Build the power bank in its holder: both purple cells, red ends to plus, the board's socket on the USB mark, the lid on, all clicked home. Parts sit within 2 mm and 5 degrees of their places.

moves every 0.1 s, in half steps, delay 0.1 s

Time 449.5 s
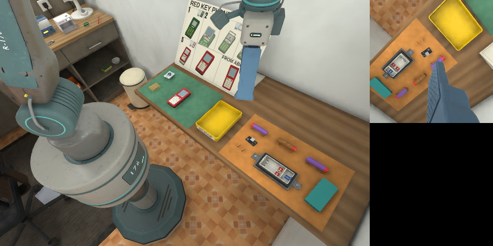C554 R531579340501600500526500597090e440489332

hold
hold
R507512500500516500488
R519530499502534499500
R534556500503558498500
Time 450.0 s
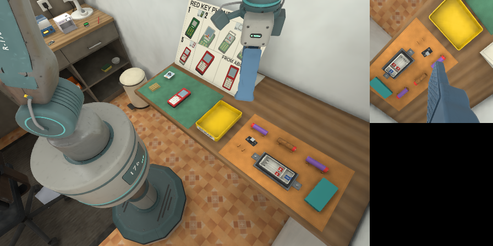C554 R532581340501600500533500594080e443490332

R547572500503578498500
R553586501503592498500
R557590501504596495500
R557590501503598493500
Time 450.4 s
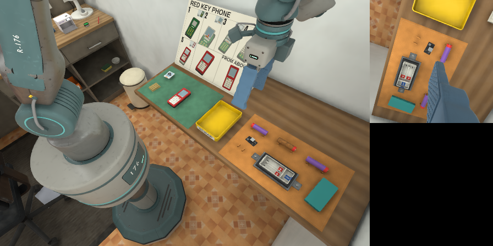C554 R543597340502600502578498563078e456496333

R557590501500598493500
R553594501500596493500
R547598500499592491500
R537600500497588492500
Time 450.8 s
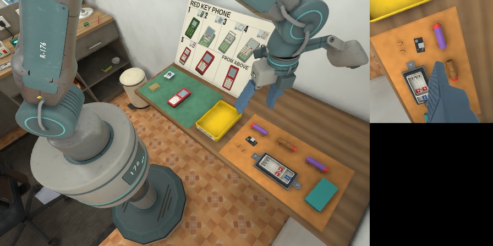C554 R554616340506600500600494500078e470505334

R529602499498582494500
R523600501498574494500
R516592498496564495500
R510568500496548495500
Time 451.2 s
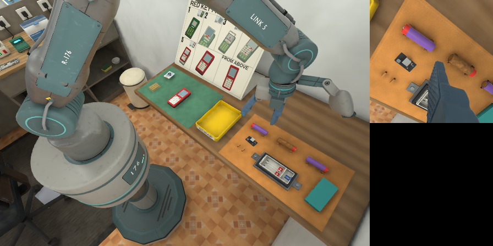C554 R561637340508600495584491446078e481516336

R504542499498530497500
R502518499499516498500
R499508498
hold
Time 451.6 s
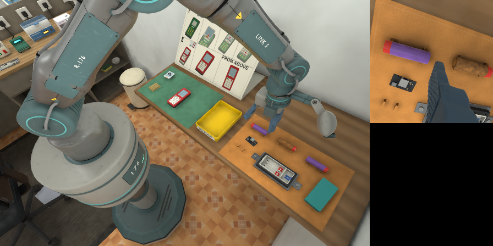C554 R562645340508599492571489431078e484520337

hold
hold
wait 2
R496494498
hold
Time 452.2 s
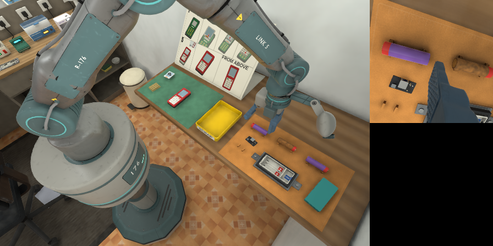C554 R562646340508599492571489431078e484520337

R496494498
hold
hold
R499508498500502500500
R499520498
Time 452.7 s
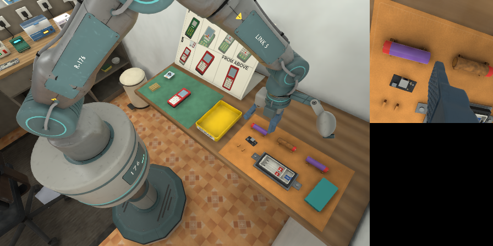C554 R562646340508599492571489431078e484520337

R497528500
R496526498
R496522498
R499518498500500497500
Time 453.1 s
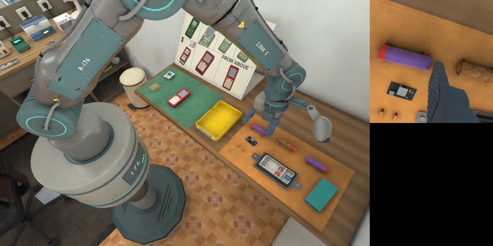C554 R562652340508599492571489430078e487523338

R499510498
hold
hold
R497498500500500500472
R497498500
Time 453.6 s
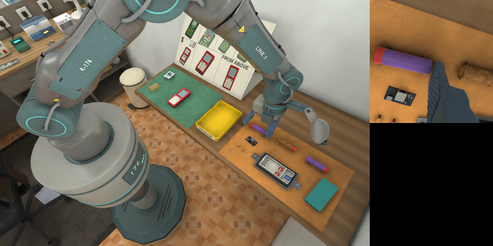C554 R562653340509599492571488430078e487524338

hold
hold
hold
hold
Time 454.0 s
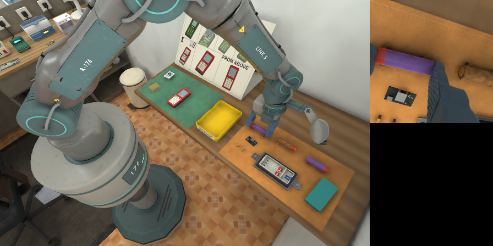C554 R562653340508599492571488430063e487524338

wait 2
R497478500
R498458497500498500500
R495438494500480500500
R493438487500456500500
R493456483500432500500
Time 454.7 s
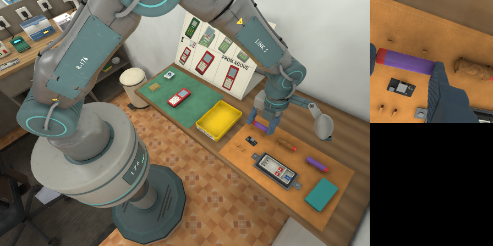C554 R562645340509599493577488437063e483518336

R492482479501416502500
R494498477503410500500
R494500477502408499500
R491498477502408499500
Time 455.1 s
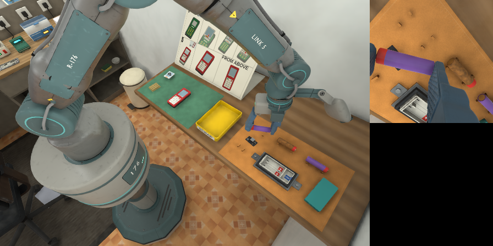C554 R561642336511599499599489490063e481516332

R491496477502408499500
R491496477503408500500
R492496479503408500500
R492498479503408500500
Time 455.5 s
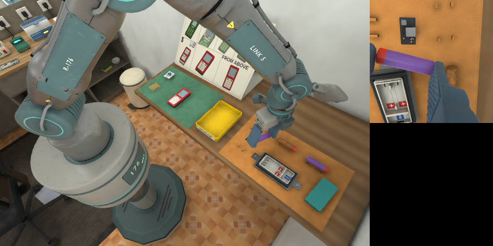C554 R559642331510599506585488552063e481516328

R491498477502408499500
R492498476502406499500
R491498477500406500500
R492498479501408502500
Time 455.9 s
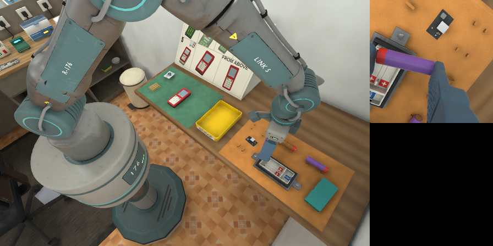C554 R558642327505599511535488593063e482517324

R492496479501408502500
R492498479501408502500
R491498477500408500500
R492498479500412500500
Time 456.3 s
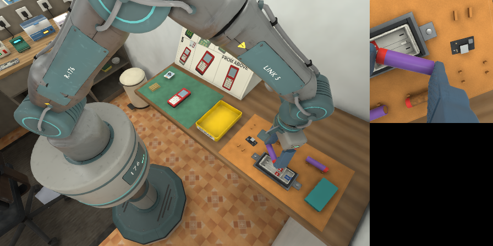C554 R557642323497599512472488595063e484520321

R492498479500420500500
R493510483500446500500
R494518485500474500500
R495518489500492500500
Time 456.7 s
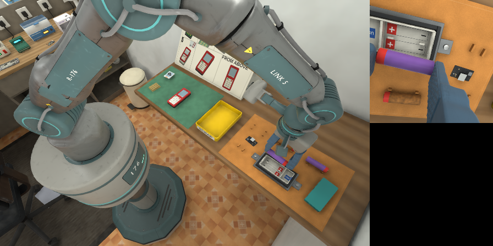C554 R556643319492599509431488572063e486522320

R496508495499496498500
hold
R497496500
hold
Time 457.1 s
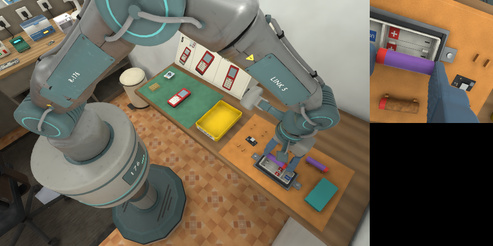C554 R556646318492599508429489570063e486523320

hold
hold
R497508500
R499520498500502500500
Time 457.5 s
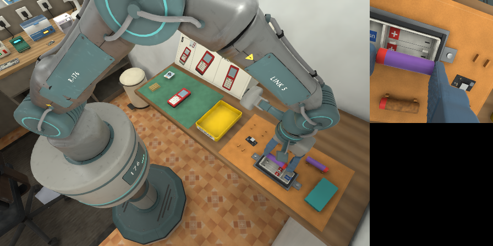C554 R556646318492599508429489570063e486523320

R499526498
R499520498
R497510500
hold
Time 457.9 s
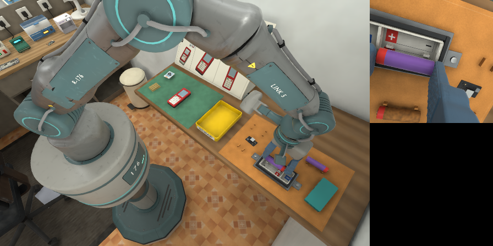C554 R556650317492599508430489571063e488525320

hold
R497500500500500500513
hold
hold
R497500500
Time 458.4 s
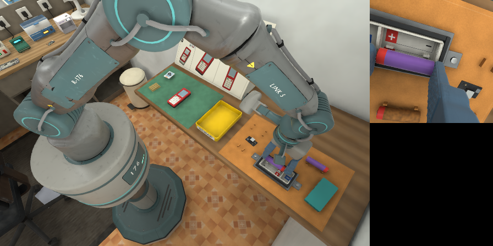C554 R556651318492599508430489571075e488525320

hold
hold
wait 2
R496494501499498498500
R492490503
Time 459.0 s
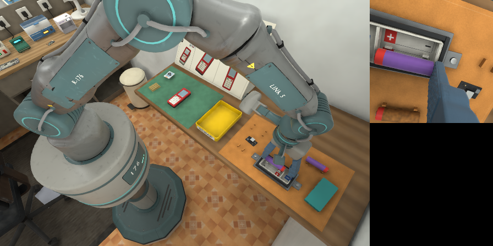C554 R555651318492599508430489570076e488525320

R494482505496498495500
R497474500494498495500
R512476486493500493500
R524486472493500493500
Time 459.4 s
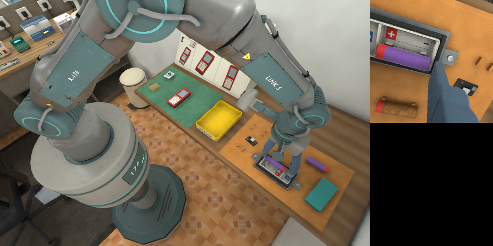C554 R556647317496600504429494570076e485522321

R531498465493500493500
R531502468494500495500
R519508479496500495500
R507512490
